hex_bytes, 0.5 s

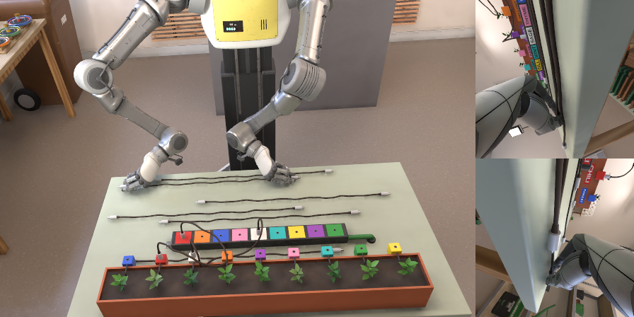R -448 984 1031, -89 45 0, 0 0 -100, 4, tips 16 34 136, 17 63 137, 7 47 80, -11 44 71. L 128 984 1038, 89 45 0, 0 0 100, 1, tips 16 -37 134, 17 -61 133, 7 -47 71, -11 -44 63. Base. Camera 995, -4 65 76, 100 6 0

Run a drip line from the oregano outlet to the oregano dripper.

800800800800800800FFF81D91678B82E6E77768027FC7B58017FC7C0800800800800800800FFF8007F27F780D8117F68027F17D27FF7E17EA800800800
